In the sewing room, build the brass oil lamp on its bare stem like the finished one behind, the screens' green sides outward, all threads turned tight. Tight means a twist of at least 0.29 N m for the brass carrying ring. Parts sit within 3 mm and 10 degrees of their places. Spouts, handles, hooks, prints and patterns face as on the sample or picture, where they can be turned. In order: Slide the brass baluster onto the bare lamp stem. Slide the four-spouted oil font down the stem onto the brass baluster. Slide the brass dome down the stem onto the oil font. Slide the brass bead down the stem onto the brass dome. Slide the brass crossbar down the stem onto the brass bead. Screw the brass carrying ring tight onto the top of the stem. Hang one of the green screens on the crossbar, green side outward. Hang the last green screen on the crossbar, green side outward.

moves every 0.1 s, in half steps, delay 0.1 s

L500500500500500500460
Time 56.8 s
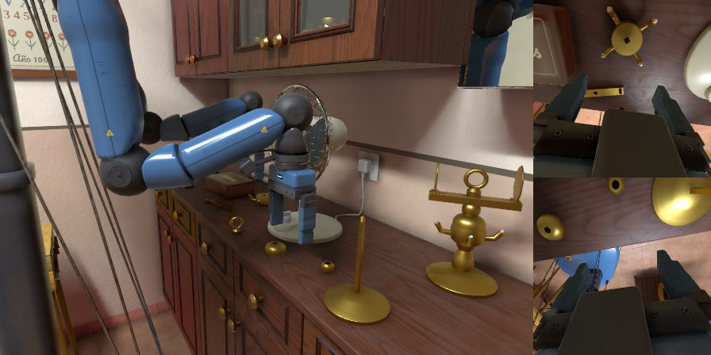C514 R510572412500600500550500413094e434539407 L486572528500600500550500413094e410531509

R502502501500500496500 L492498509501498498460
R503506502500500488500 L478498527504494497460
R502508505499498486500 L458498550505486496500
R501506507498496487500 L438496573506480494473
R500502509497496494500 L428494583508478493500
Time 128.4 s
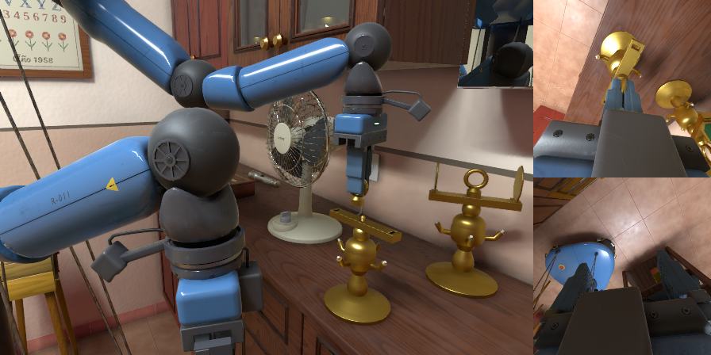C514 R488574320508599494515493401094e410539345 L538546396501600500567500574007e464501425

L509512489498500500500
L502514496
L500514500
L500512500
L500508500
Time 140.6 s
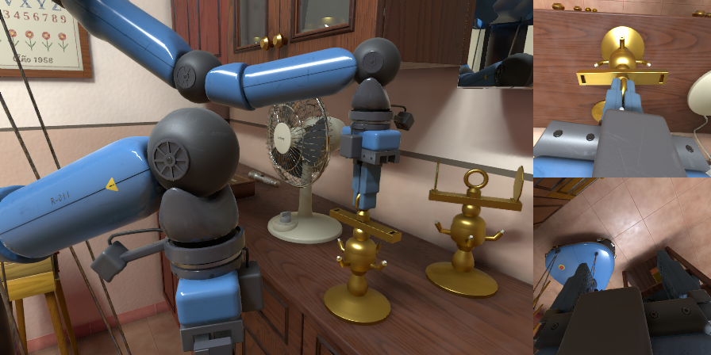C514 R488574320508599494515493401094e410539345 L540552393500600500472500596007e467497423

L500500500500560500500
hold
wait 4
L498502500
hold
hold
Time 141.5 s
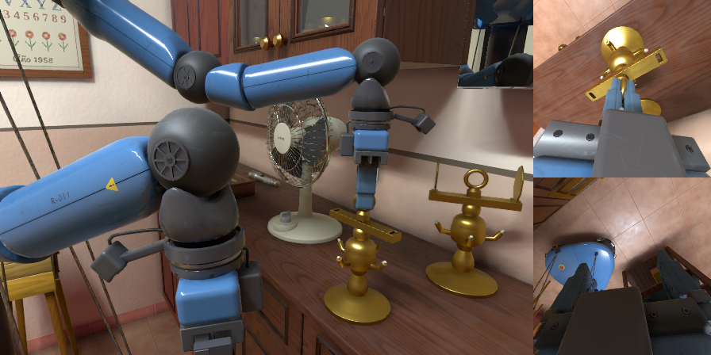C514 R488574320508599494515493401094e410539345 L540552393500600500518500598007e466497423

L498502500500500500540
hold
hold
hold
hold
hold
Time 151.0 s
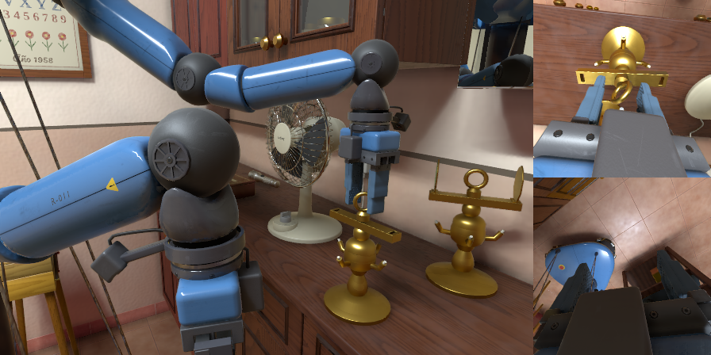C514 R488574320508599494515493401094e410539345 L540552393501600500450501586047e466498424

L500500500500398500500
L500500500500398500500
L500500500500398500500
L500498500500396500500
L498498500500396500500
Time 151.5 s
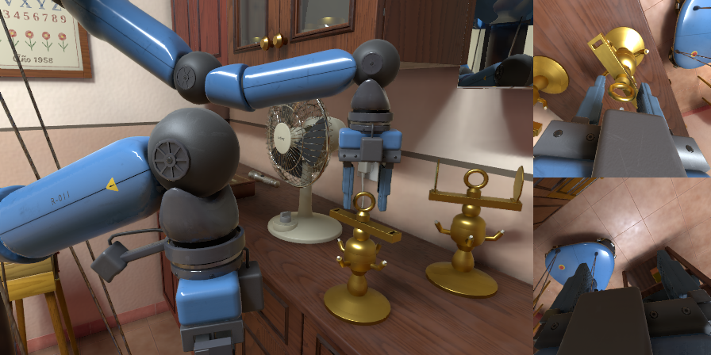C514 R488574320508599494515493401094e410539345 L540552393500600500401500516047e466498423

L498498500498398500500
L500500500498398500500
L500500500500398502500
L500500500500398502500
L500500500500396500500
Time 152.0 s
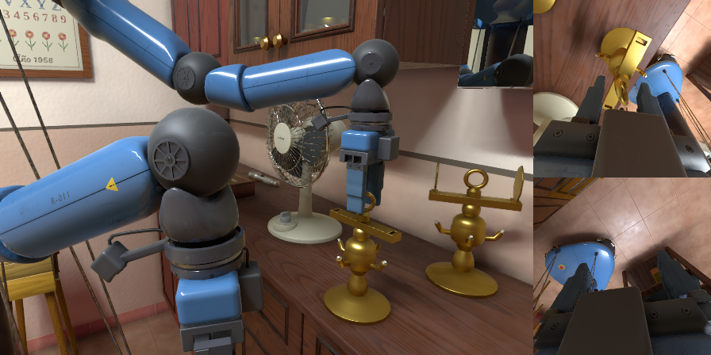C514 R488574320508599494515493401094e410539345 L540552393501600500431500427047e466498423

L500500500500396500500
L498498500500398500500
L498498500498398500500
L500500500498396500500
L500500502500396500500
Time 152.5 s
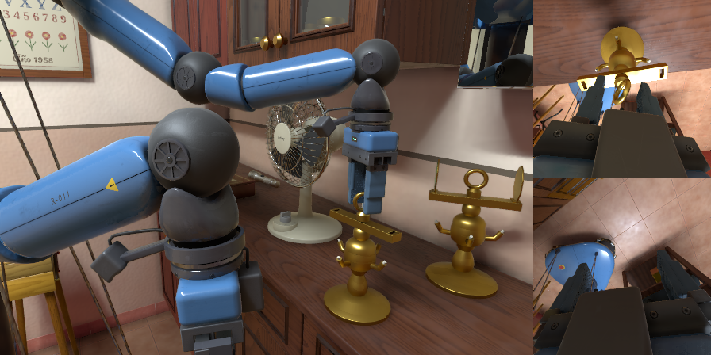C514 R488574320508599494515493401094e410539345 L540552393500600500522500402047e466498423

L500500502500398500500
L500500500500398500500
L500498500500396500500
L500498500498396500500
L498500500498398500500
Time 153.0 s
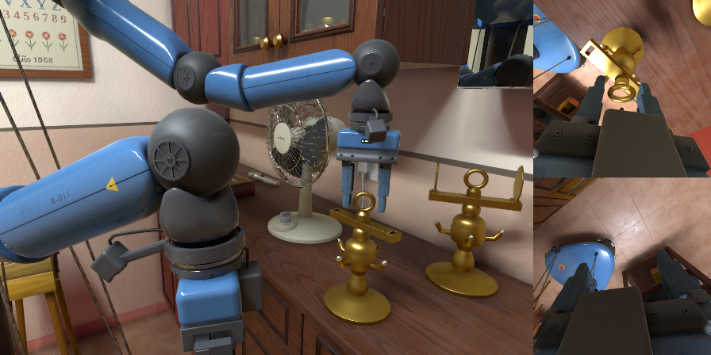C514 R488574320508599494515493401094e410539345 L540552393500600500593500464047e466498423

L498500500500398500500
L500500500500398502500
L500498500500396500500
L500498500500404500460
L500500500500442500460
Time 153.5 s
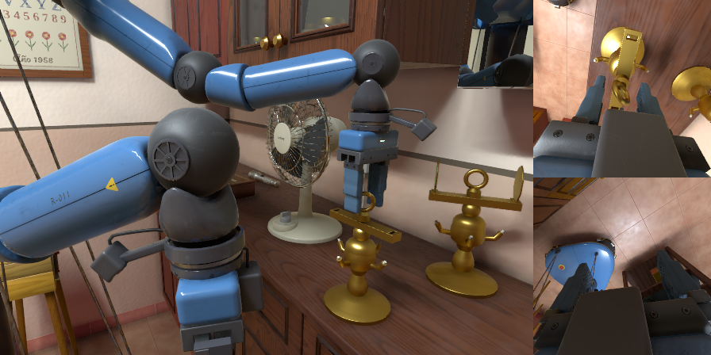C514 R488574320508599494515493401094e410539345 L540552393500600500582500557047e466498423

L500500500500480500460
L500500500500496500460
L500498500500500500472
L500498500
hold
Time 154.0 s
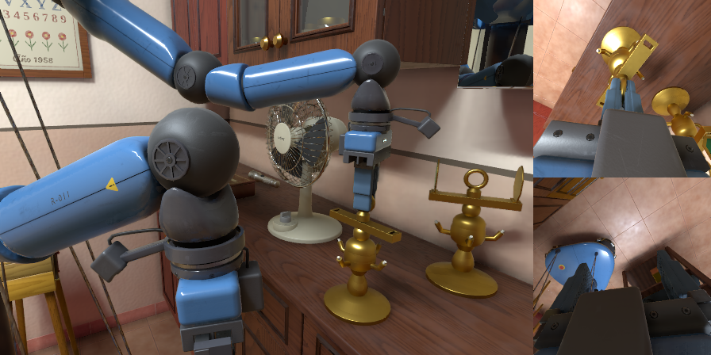C514 R488574320508599494515493401094e410539345 L540552393500600500556500583007e466497423

hold
L500498500500508500500
L500498500500542500500
L500498500500580500500
L500498500500596500500
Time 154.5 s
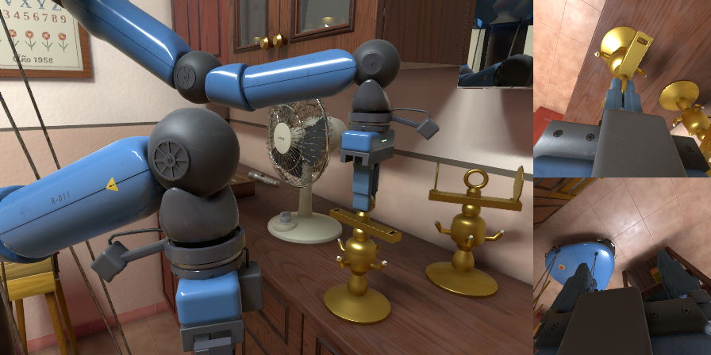C514 R488574320508599494515493401094e410539345 L540552393500600500573500568007e466497423

L500498500500600500500
L500500500500600500500
L500500500500600500500
L500500500500602498500
L500500500500602498500
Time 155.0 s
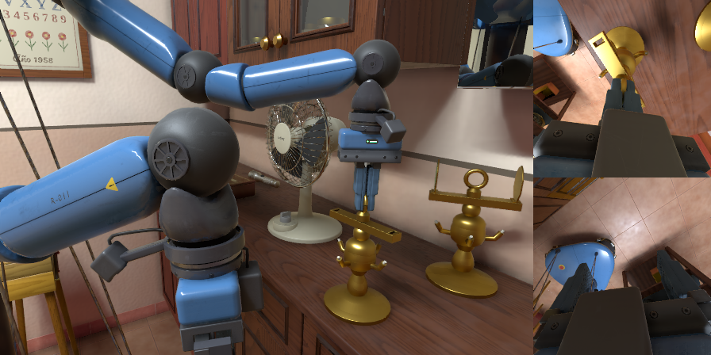C514 R488574320508599494515493401094e410539345 L540552393500600500598500480007e466497423

L500500500500600500500
L500500500500600500500
L500500500500600498500
L500500500500602498500
L500500500500602498500
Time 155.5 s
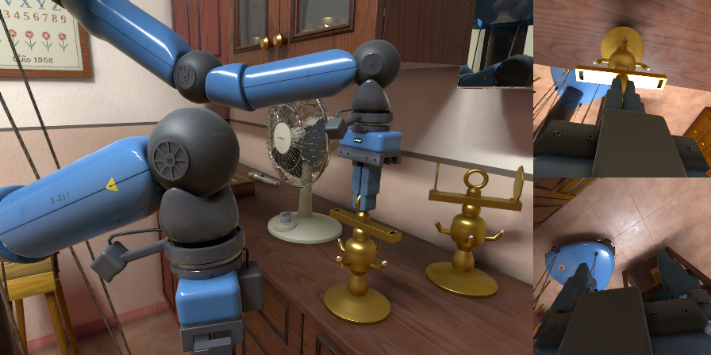C514 R488574320508599494515493401094e410539345 L540552393500600500540500408007e467497423

L500500500500600498500
L500500500500600498500
L500500500500600498500
L500500500500600498500
L500500500500602498500
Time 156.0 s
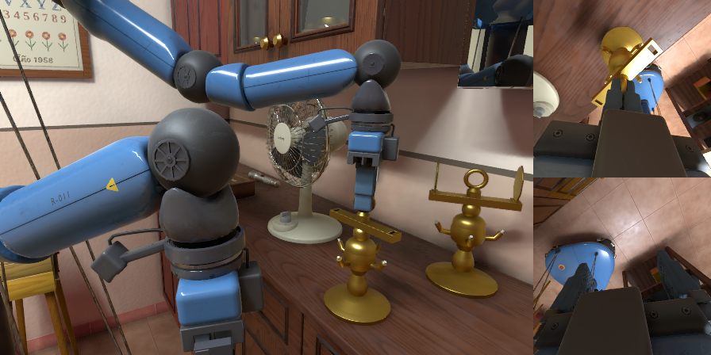C514 R488574320508599494515493401094e410539345 L540552393500600500449500414007e467497423

L500500500500600498500
L500500500500600498500
L500500500498600498500
L500500500498594498500
L500500500498558498500
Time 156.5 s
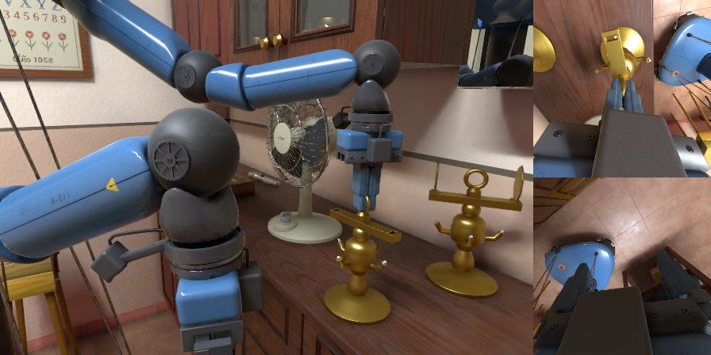C514 R488574320508599494515493401094e410539345 L540552393500600500402500483007e467497423

L500500500498520500500
hold
hold
L500500500498536500500
L500500500498572500500
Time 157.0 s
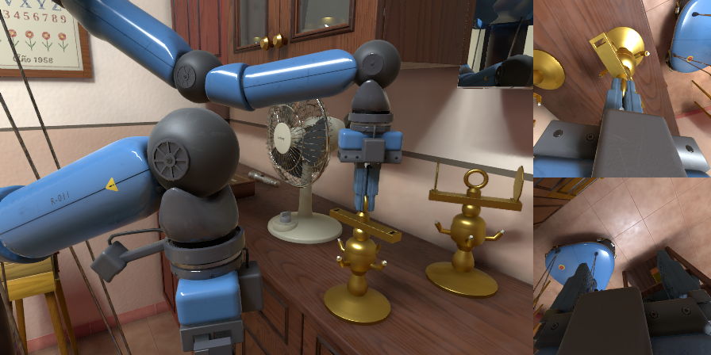C514 R488574320508599494515493401094e410539345 L540552393500600500401500512007e467497423

L500500500498582500500
L500500500498584500500
L500500500498584500500
L500500500500578500500
L500500500498548500500
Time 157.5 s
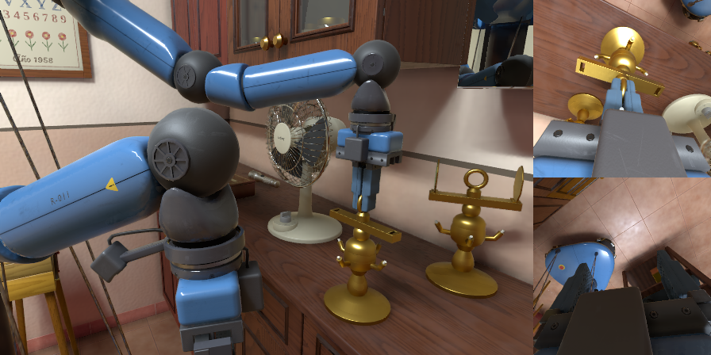C514 R488574320508599494515493401094e410539345 L540553393500600500438500579007e466497423

L500500500498518500500
hold
hold
L500500500500538500500
L500500500500578500500
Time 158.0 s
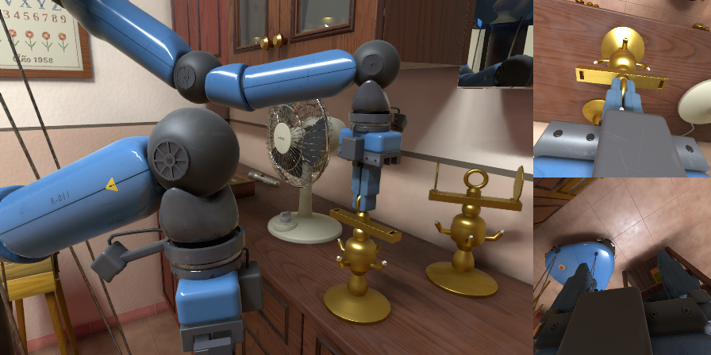C514 R488574320508599494515493401094e410539345 L540553393500600500450500587007e466497423

L500500500500590500500
L500500500500584500500
L500500500500554500500
hold
hold
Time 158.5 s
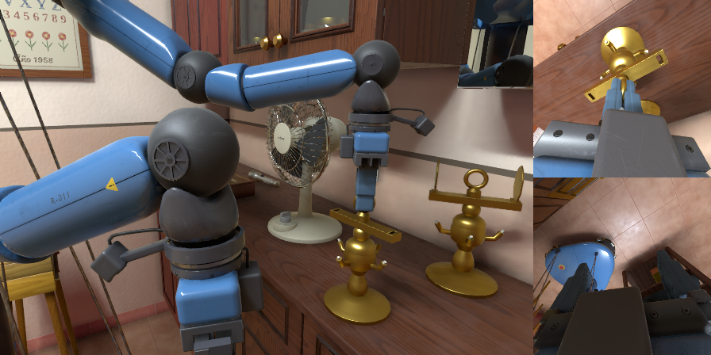C514 R488574320508599494515493401094e410539345 L540553393500600500518500598007e466497423

hold
L500500500500500500540
hold
hold
hold
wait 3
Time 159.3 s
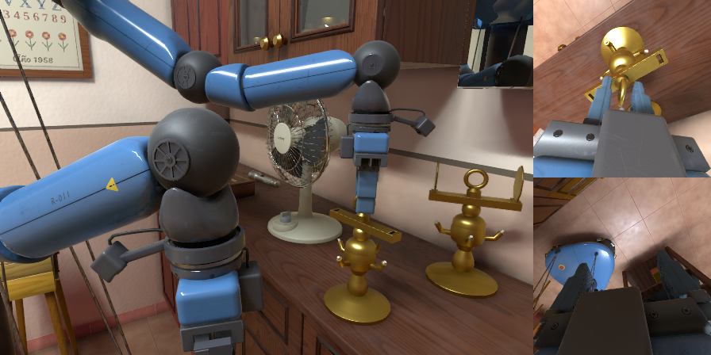C514 R488574320508599494515493401094e410539345 L540553393500600500518500598037e466497423

hold
L498498500500476500500
L500498500498436500500
L500500500498408500500
L500500502500398500500
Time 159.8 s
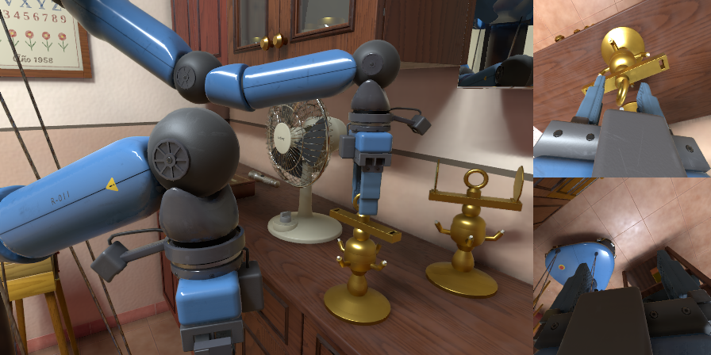C514 R488574320508599494515493401094e410539345 L540552393500600500495500600047e466498423

L498500500500396500500
L498498500500398500500
L500498500500398502500
L500500500500398502500
L500500500500398500500
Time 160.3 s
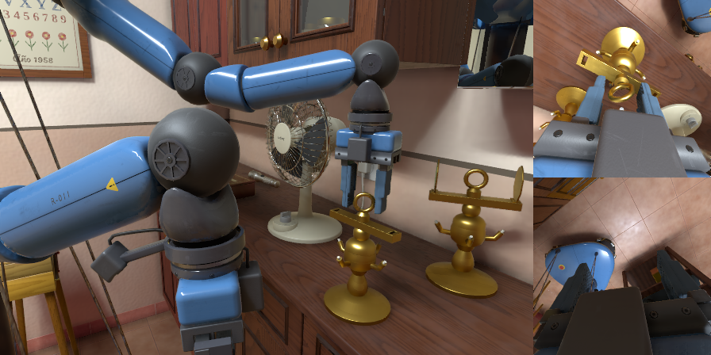C514 R488574320508599494515493401094e410539345 L540552393500600500415500552047e466498423

L500500500500396500500
L500498500500396500500
L500498500500396500500
L498500500500398500500
L498500500498398500500
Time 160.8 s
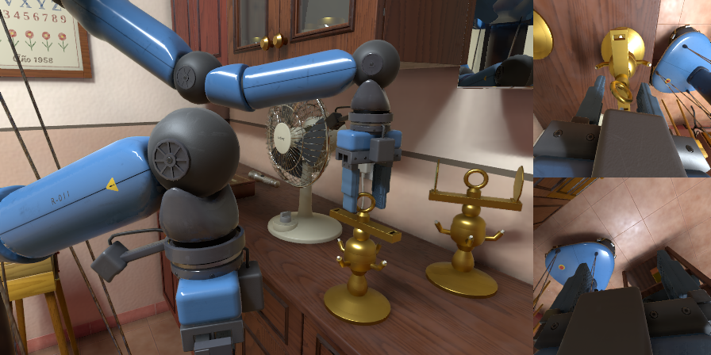C514 R488574320508599494515493401094e410539345 L540552393500600500409500458047e466498423

L500500502498398500500
L500500502500398502500
L500500500500396502500
L500498500500396500500
L500498500500398500500
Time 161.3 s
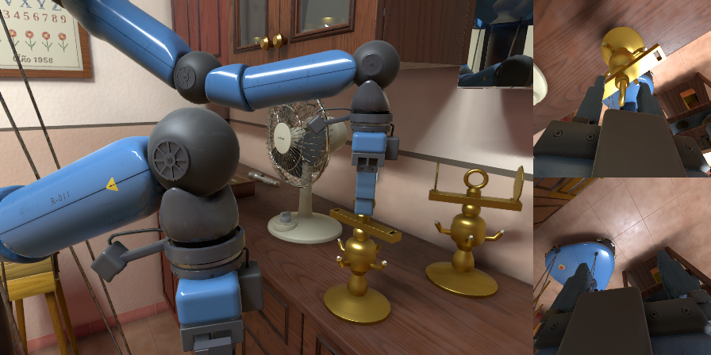C514 R488574320508599494515493401094e410539345 L540553393500600500483500401047e466498423

L498500500500398500500
L498500500500396500500
L500500500498396500500
L500498500498398500500
L500498500500398500500
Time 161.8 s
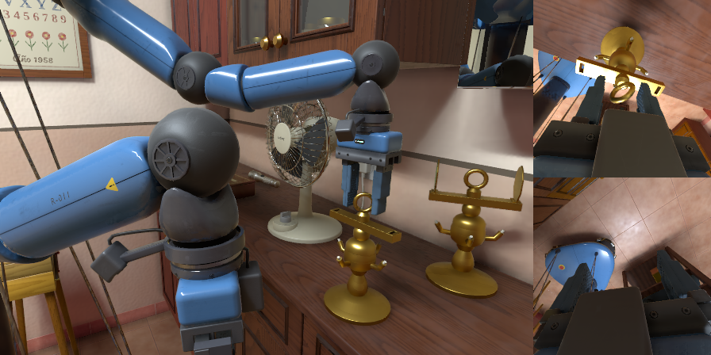C514 R488574320508599494515493401094e410539345 L540553393500600500573500431047e466498423

L500500500500398500500
L500500500500398500500
L500500500500396500500
L500498500498396500500
L498498500498398500500
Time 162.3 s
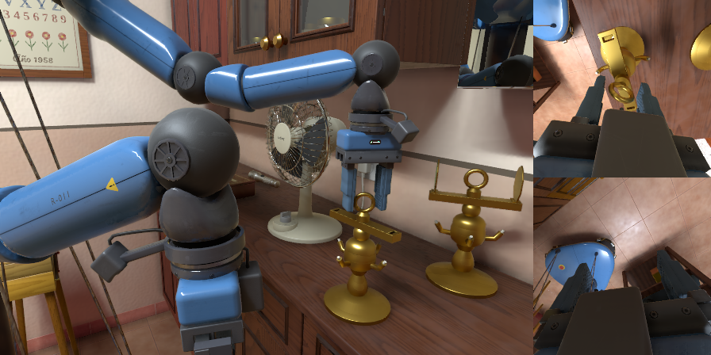C514 R488574320508599494515493401094e410539345 L540553393500600500599500512047e466498423

L498500502500398500500
L500500500500420500460
L500500500500462500460
L500498500500490500460
hold
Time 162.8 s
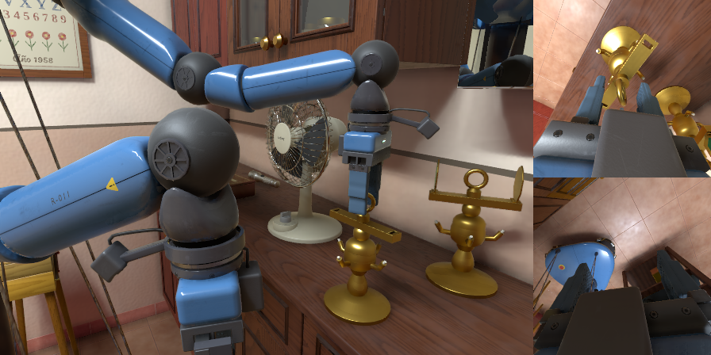C514 R488574320508599494515493401094e410539345 L540553393501600500558500582047e466498423

hold
L500500500500502500464
hold
hold
hold
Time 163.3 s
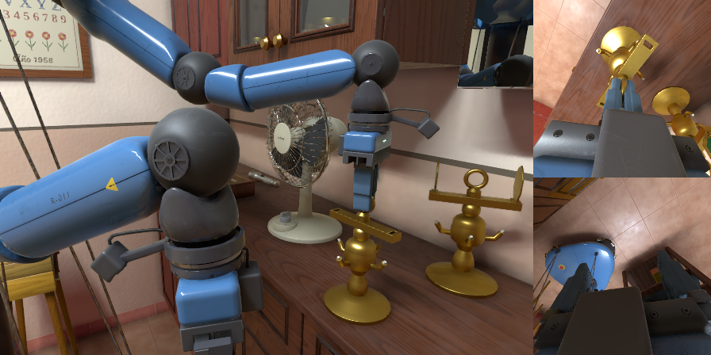C514 R488574320508599494515493401094e410539345 L540552393500600500557500582007e466498423

hold
L500500500500516500500
L500500500500544500500
L500500500500564500500
L500500500500570500500
L500500500500554500500
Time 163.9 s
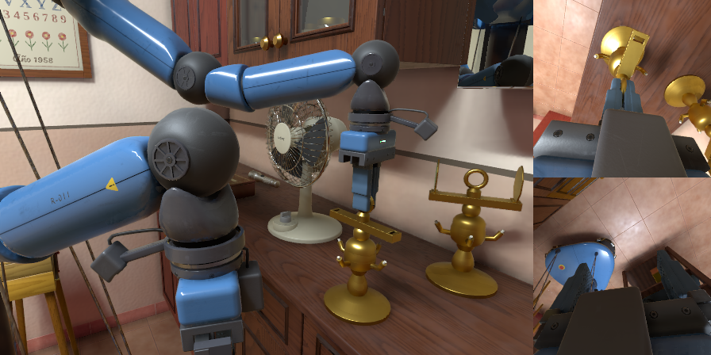C514 R488574320508599494515493401094e410539345 L540552393500600500578500563007e466498423

L500500500500526500500
hold
hold
L500500500500534500500
L500500500500570500500
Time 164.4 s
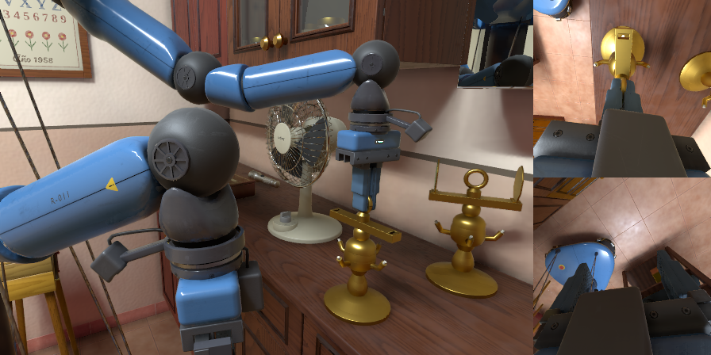C514 R488574320508599494515493401094e410539345 L540552393500600500591500542007e466498423

L500500500500584500500
L500500500500584498500
L500500500500584498500
L500500500500578498500
L498500500500550498500
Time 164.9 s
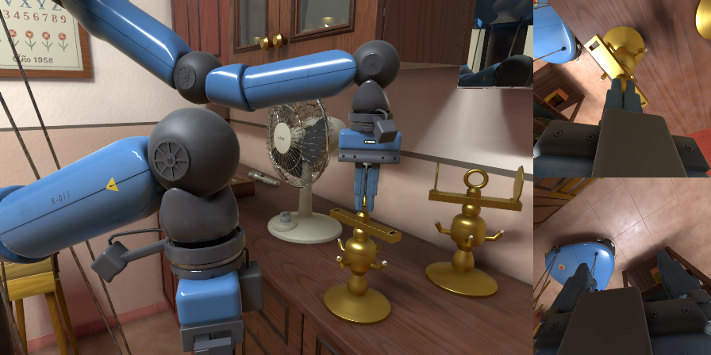C514 R488574320508599494515493401094e410539345 L540553393500600499595500470007e466498424

hold
hold
hold
L500502500500518498500
L500502500500534498500
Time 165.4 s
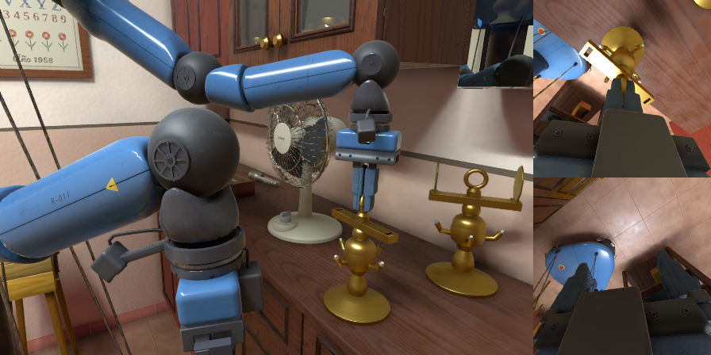C514 R488574320508599494515493401094e410539345 L540553393500600499587500450007e466498424

L502504500500526498500
L502504502
hold
hold
L502508500500510498500
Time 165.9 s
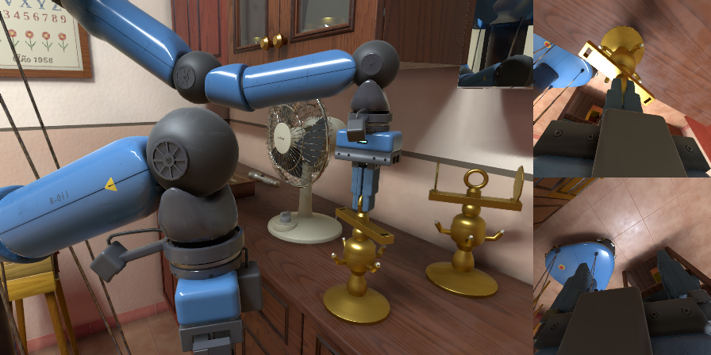C514 R488574320508599494515493401094e410539345 L540553393500600499578500437007e466498424

L502512500500520498500
L502512502500536498500
L502512502500546498500
L502512500500532498500
hold
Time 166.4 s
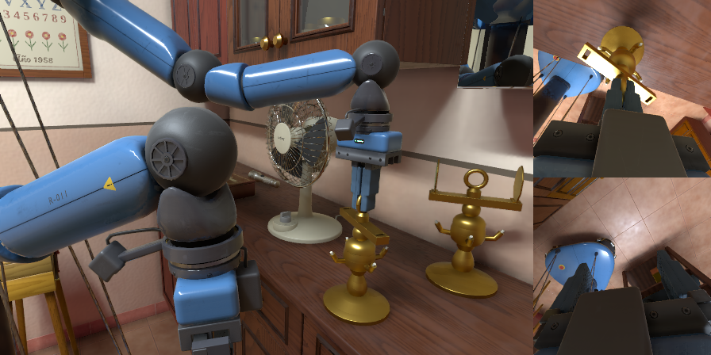C514 R488574320508599494515493401094e410539345 L540553393500600499562500421007e467497423

hold
L500518500500504498500
L502522500500506498500
L502524502500514498500
L500524502500520498500
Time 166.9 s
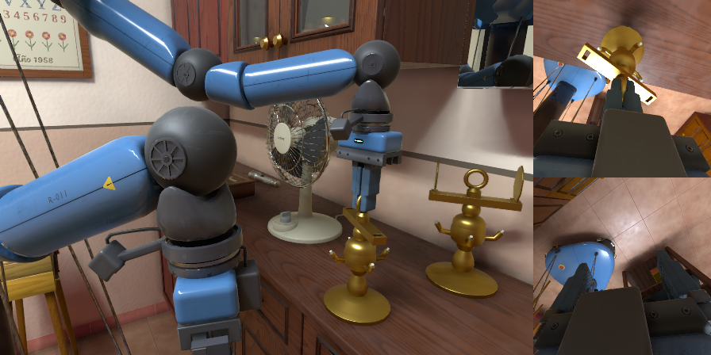C514 R487574320509599494515493401094e410539345 L540553393500600499557500418007e467496423

L502524502500524498500
L502524502502524498500
L502524502500516498500
L500524502500508498500
hold
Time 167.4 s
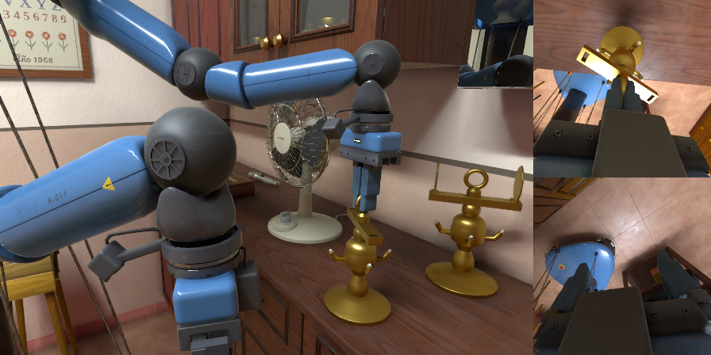C514 R487574320509599494515493401094e410539345 L540553392500600499544500410007e467496423

hold
L500520502
L500514502
L500508502
L500504502500502498523
hold
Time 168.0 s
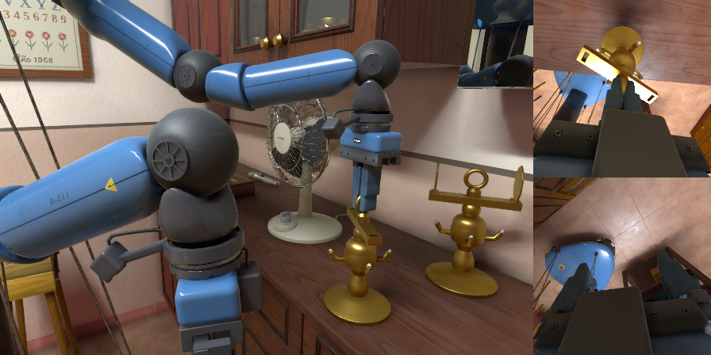C514 R488574319508599494515493401094e410539345 L540553392500600499543500410007e467497423

hold
hold
L500502502500502498500
hold
L500496500
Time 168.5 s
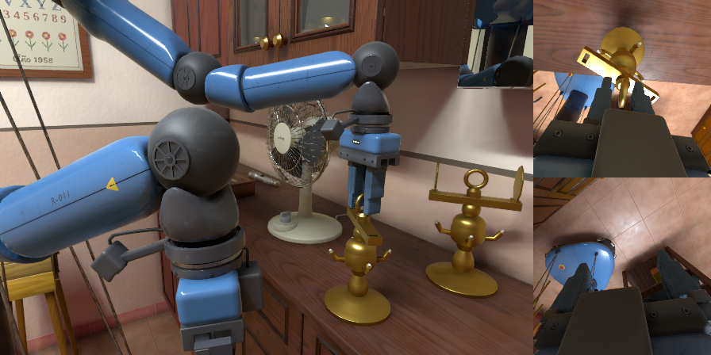C514 R488574320508599494515493401094e410539345 L540553393500600500542499409030e466498423

L500482500
L500466502
L496452516498496496500
L491448531495490491500
L480458556494482485500
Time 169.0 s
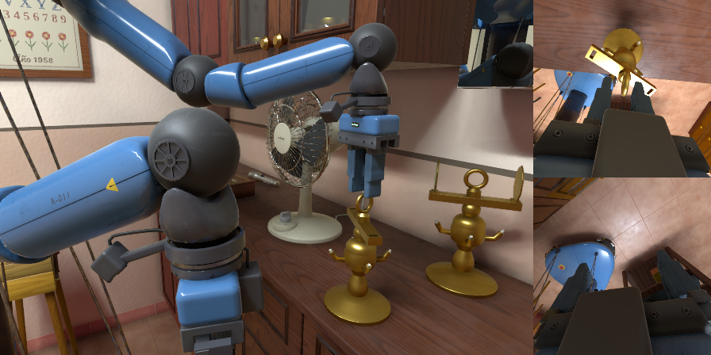C514 R488574319508599494515493401094e410539345 L540546394502600499543498410030e466499424

L472470575490478481500
L460482588490476479500
L448490593492474477500
L440498592494474479500
L440504586496476483500
